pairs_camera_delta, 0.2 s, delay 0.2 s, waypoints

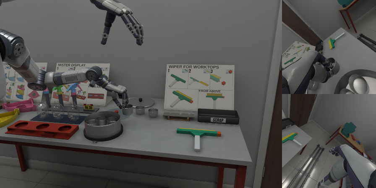R -60 -166 719, 4 94 33, 98 3 -20, 96, tips 15 -12 123, 21 106 124, 4 106 125, -13 107 122, -28 104 102. L -97 63 1210, 24 93 29, -96 18 21, 0, tips 15 -37 124, 24 -52 126, 7 -54 125, -9 -40 58, -21 -40 53. Base. Camera 583, -4 -94 -33

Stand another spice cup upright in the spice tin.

R: position x=+0 y=+0 z=+0 rotation rx=-0.1 ry=+0.0 rz=+0.0 | L: position x=-93 y=+22 z=-52 rotation rx=-0.1 ry=+7.7 rz=+2.3 grip=-1 thumb thumb_x=+2 thumb_y=-13 thumb_z=-4 index index_x=-2 index_y=+8 index_z=-3 middle middle_x=-1 middle_y=+6 middle_z=-3 ring ring_x=-1 ring_y=-1 ring_z=-2 little little_x=+0 little_y=+0 little_z=+0
